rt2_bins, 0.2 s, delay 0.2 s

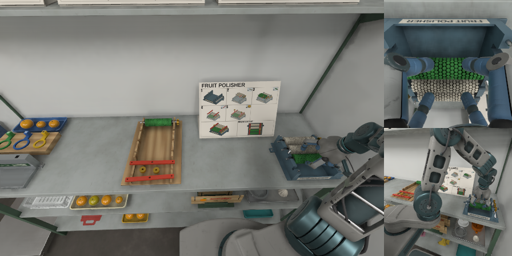R 404 -405 98, 37 -1 -93, 67 69 26, 72, tips 0 -44 157, 44 0 157, 0 47 157, -48 0 158. Base. Camera 19 158 719, 68 -4 -73, -5 -100 0

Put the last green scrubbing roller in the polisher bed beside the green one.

0 138 169 140 129 150 128 140 128 128 128 128 128 128 128 128 128 128 128 128 128 128 128
